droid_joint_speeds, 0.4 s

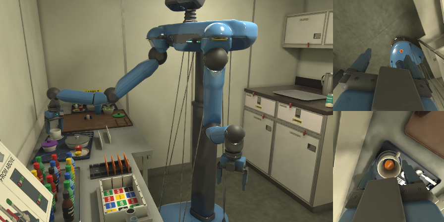R joints 27 46 56 -7 -95 47, 630 -525 946, 4 -17 -98, -97 -26 0, 75. L joints 55 -8 121 0 -113 -35, 246 453 865, 0 0 -100, 34 -94 0, 94. Torso joints 700. Base. Camera 1083 988 1445, -64 -72 -26, -75 67 -1

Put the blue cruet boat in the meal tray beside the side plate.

[0.25, -0.06, 0.50, 0.05, -0.47, -0.12, 0.21, -0.01, 0.00, 0.01, 0.00, 0.00, 0.00, 0.00, 0.000, 0.000, 0.000, 0.000]
